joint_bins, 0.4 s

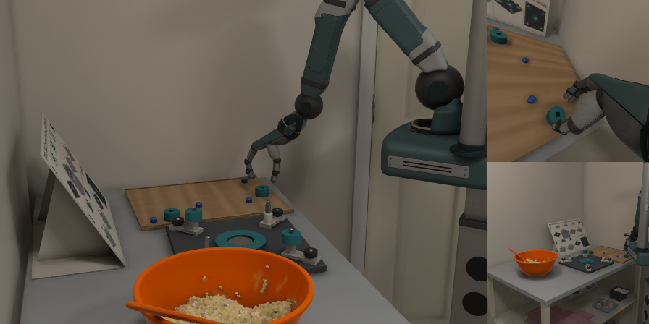R joints -11 31 135 -25 15, 494 107 66, 0 15 -99, 100 -1 0, 52, tips 15 13 125, 24 80 126, 6 80 126. Torso joints 712. Base. Camera -313 1590 606, 48 -83 -28, -86 -50 0

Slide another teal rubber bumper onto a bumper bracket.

128 146 125 113 128 137 128 128 128 128 128 128 128 128 128 128 128 128 128
